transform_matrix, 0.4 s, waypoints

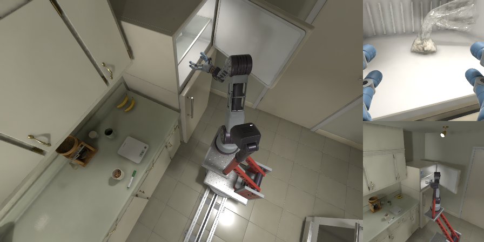R 646 -450 1306, 97 -26 0, -26 -97 0, 111, tips 18 -64 147, 18 63 147, -18 63 147, -18 -64 147. Base. Camera 215 502 2251, 26 -39 -88, -88 -48 -4
matrix: 0.003 -0.258 0.966 0.646 0.004 -0.966 -0.258 -0.450 1.000 0.005 -0.002 1.306; gripper: 0.111; thumb: 0.018 -0.064 0.147; index: 0.018 0.063 0.147; middle: -0.018 0.063 0.147; ring: -0.018 -0.064 0.147
base: 0.000 0.000 0.000

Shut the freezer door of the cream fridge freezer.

matrix: 0.021 -0.252 0.968 0.547 0.000 -0.968 -0.252 -0.431 1.000 0.005 -0.020 1.320; gripper: 0.084; thumb: 0.018 -0.052 0.147; index: 0.018 0.046 0.147; middle: -0.018 0.046 0.146; ring: -0.018 -0.047 0.147
